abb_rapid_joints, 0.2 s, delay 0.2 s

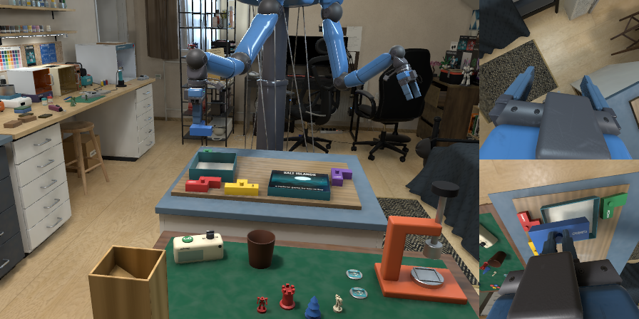R joints 66 46 57 0 -104 65, 327 -768 239, 0 0 -100, -76 65 0, 16. L joints 10 11 117 0 -98 0, 563 302 269, 49 9 -87, 18 -98 0, 94. Torso joints 783. Base. Camera 1590 -1523 592, -75 57 -33, 60 80 2
T_ROB_R: MoveAbsJ [65.8,46.3,57.5,-0.3,-103.6,64.6], vmax, fine, tool0;
T_ROB_R: g_MoveTo 15.6;
T_ROB_L: MoveAbsJ [10.2,11.0,116.7,0.0,-97.7,0.3], vmax, fine, tool0;
T_ROB_L: g_MoveTo 94.0;
Set_torso [783.0];
Set_base [0.0,0.0,0.0];

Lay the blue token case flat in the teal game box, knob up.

T_ROB_R: MoveAbsJ [65.8,46.3,58.0,-0.3,-104.1,64.6], vmax, fine, tool0;
T_ROB_R: g_MoveTo 0.0;
T_ROB_L: MoveAbsJ [10.3,11.2,116.8,0.1,-98.1,0.2], vmax, fine, tool0;
Set_torso [740.7];
